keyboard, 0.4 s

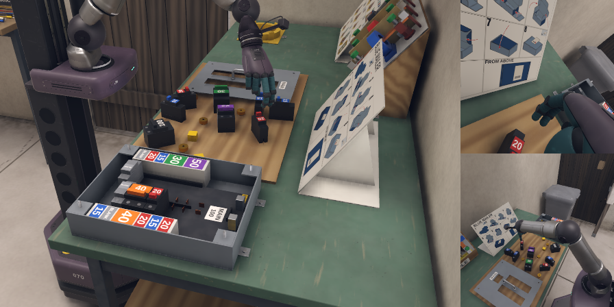R 92 535 1061, 1 100 -1, 28 -1 -96, 58, tips 15 10 124, 24 83 125, 7 83 125, -10 40 66, -21 39 60. Base. Camera 672, 0 56 83, 100 -1 0

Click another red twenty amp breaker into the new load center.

> a2 f34 w2
